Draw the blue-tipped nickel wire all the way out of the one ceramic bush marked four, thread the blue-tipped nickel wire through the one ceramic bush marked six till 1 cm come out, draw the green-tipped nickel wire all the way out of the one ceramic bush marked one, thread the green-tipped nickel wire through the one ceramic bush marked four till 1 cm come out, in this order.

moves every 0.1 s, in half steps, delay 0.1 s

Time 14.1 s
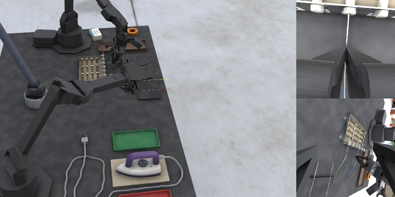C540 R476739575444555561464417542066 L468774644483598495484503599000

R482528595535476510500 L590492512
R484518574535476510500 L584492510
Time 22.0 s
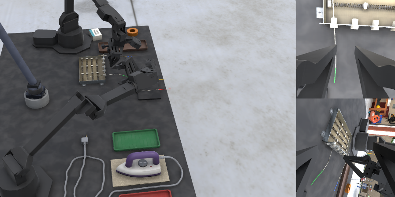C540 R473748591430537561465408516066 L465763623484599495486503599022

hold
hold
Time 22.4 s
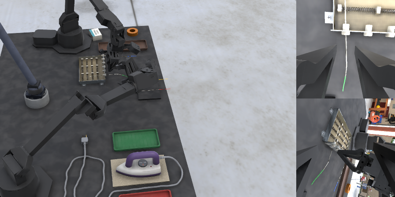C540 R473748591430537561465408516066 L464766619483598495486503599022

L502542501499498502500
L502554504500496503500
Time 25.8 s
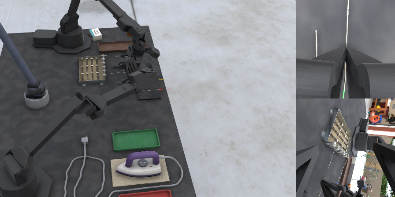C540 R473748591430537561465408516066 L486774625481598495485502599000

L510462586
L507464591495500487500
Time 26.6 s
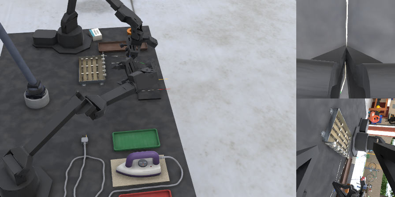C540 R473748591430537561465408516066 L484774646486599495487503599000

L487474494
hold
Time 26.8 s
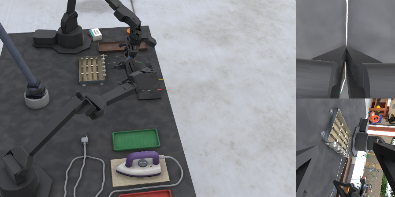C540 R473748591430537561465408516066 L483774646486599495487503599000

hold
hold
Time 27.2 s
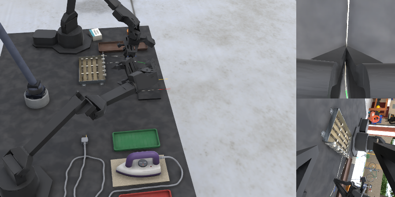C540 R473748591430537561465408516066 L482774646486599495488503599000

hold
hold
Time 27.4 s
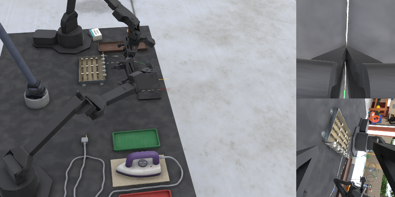C540 R473748591430537561465408516066 L482774646486599495488503599000

hold
hold
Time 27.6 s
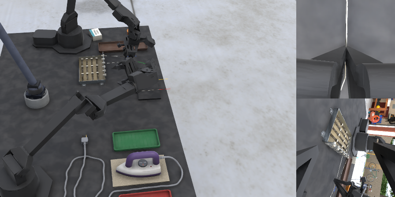C540 R473748591430537561465408516066 L482774646486599495488503599000

hold
hold
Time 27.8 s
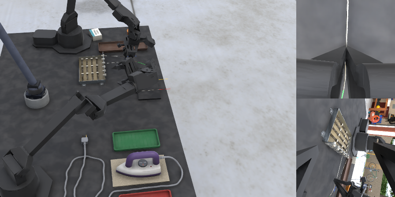C540 R473748591430537561465408516066 L482774646486599495488503599000

L498474496
L494474498
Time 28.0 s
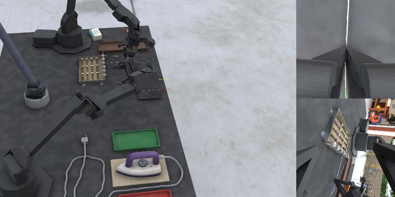C540 R473748591430537561465408516066 L482774646486599495488503599000

hold
hold
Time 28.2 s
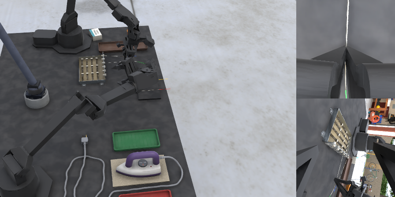C540 R473748591430537561465408516066 L481774646486599496488503599000

hold
hold
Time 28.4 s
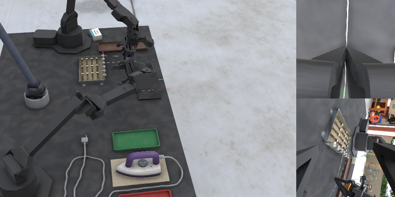C540 R473748591430537561465408516066 L480774646486599496488503599000

hold
hold
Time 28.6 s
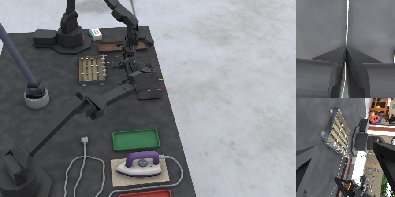C540 R473748591430537561465408516066 L480774646486599496488503599000

hold
hold
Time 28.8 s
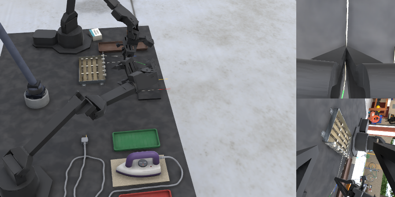C540 R473748591430537561465408516066 L480774646486599496488503599000

hold
L502474494
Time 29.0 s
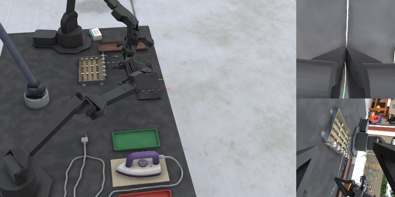C540 R473748591430537561465408516066 L480774646486599496488503599000

L499474492496502492500
L495474489
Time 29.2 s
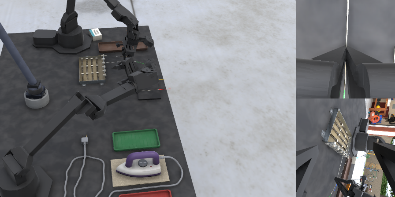C540 R473748591430537561465408516066 L480774646486599496488503599000

L494474488496504492500
L491474489
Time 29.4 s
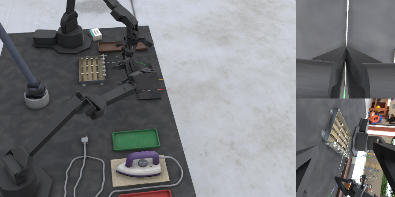C540 R473748591430537561465408516066 L480774646486599496488503599000

L493476490496504492500
L494476491
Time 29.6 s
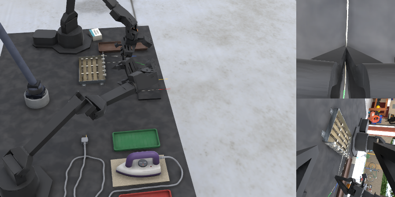C540 R473748591430537561465408516066 L478773645486599496490503599000

hold
hold
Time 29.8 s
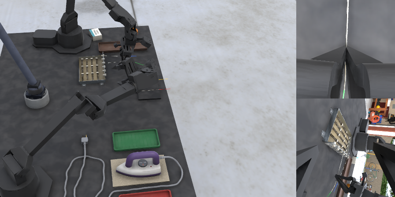C540 R473748591430537561465408516066 L478774645486599496490503599000

L503476495
hold
hold
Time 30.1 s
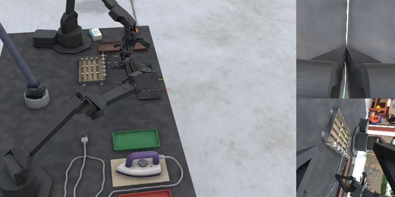C540 R473748591430537561465408516066 L478774645486599496490503599000

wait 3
L493476493
L480476491495498494500
L471476489
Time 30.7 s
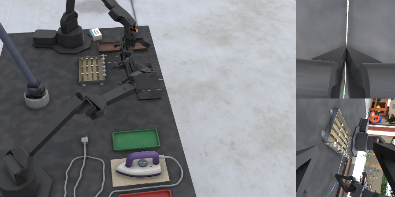C540 R473748591430537561465408516066 L477774645486599496490503599000

L468478490
L477478491
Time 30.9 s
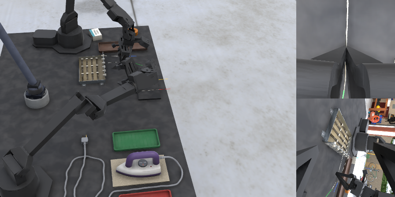C540 R473748591430537561465408516066 L475774645486599496490503599000

hold
hold
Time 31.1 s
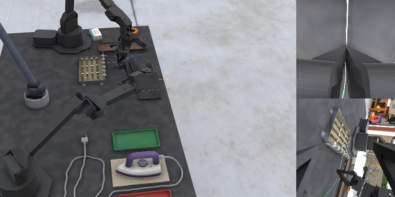C540 R473748591430537561465408516066 L472774645486599496490503599000

hold
hold
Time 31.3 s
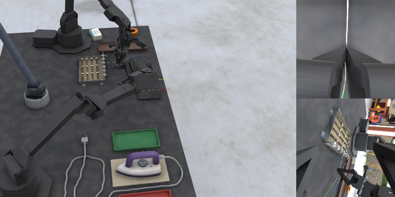C540 R473748591430537561465408516066 L472774644486599496490503599000

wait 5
L503478495495500494522
hold
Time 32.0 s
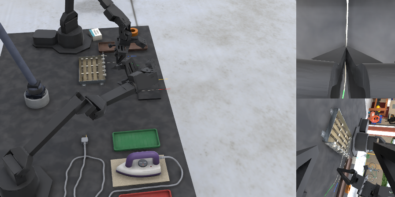C540 R473748591430537561465408516066 L472774644486599496490503599000

hold
hold
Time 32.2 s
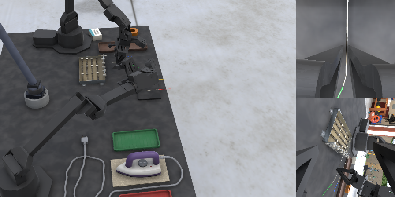C540 R473748591430537561465408516066 L472774644486599495489503599010

hold
hold
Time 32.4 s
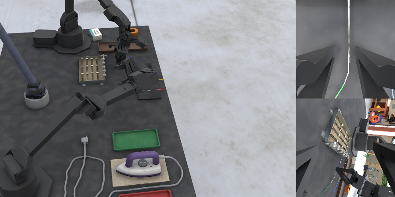C540 R473748591430537561465408516066 L472774644486599495489503599022

L506470495
L515446496496500492500
L524418500
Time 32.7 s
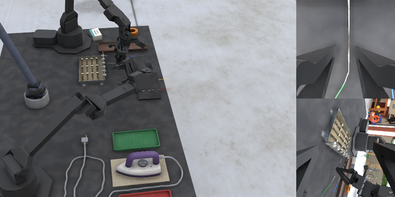C540 R473748591430537561465408516066 L471773644486599495489503599022

L531392505
L532378510
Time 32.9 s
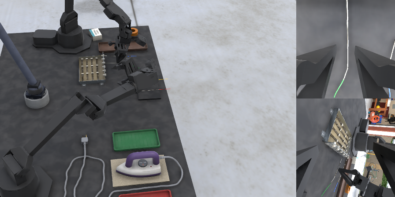C540 R473748591430537561465408516066 L472770645486599496490503599022

L528374520
L523378526
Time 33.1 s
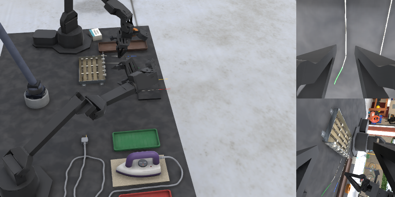C540 R473748591430537561465408516066 L474762646486599496490503599022

L520390531
L515408530
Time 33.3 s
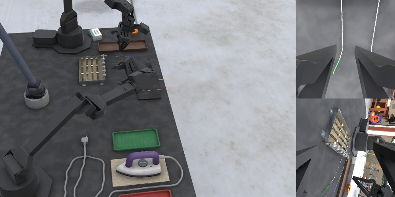C540 R473748591430537561465408516066 L475755648486599496490503599022

L512432521
hold
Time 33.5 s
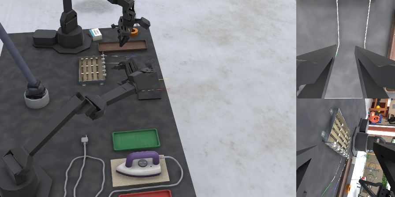C540 R473748591430537561465408516066 L476750650486599496490503599022

hold
L507468500
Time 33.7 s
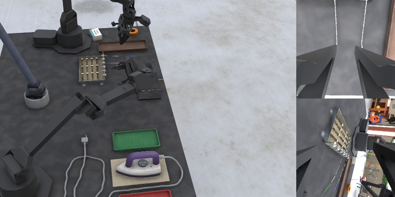C540 R473748591430537561465408516066 L476749651486599496489503599022

hold
hold
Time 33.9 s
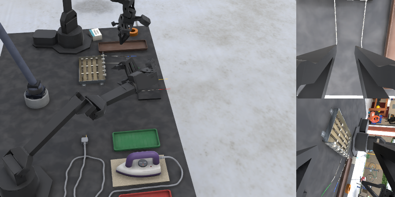C540 R473748591430537561465408516066 L476749651486599496489503599022

hold
hold
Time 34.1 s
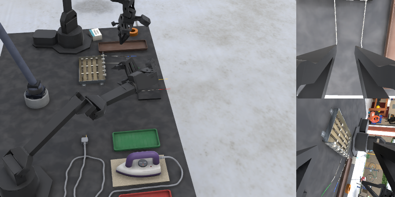C540 R473748591430537561465408516066 L476749651486599496489503599022

hold
hold
